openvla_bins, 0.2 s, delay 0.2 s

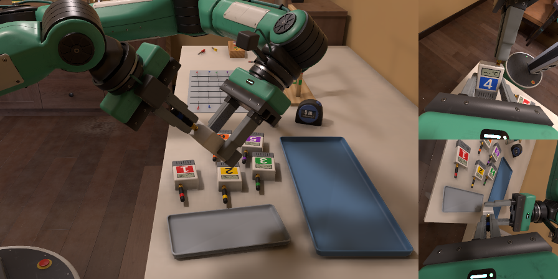R -36 -28 644, 62 47 63, 55 -83 9, 8. L 12 6 674, -62 78 2, -49 -41 77, 49. Camera 506, 0 -89 -46

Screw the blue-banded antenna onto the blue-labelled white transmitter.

129 128 128 184 169 186 0 128 128 128 128 128 128 91
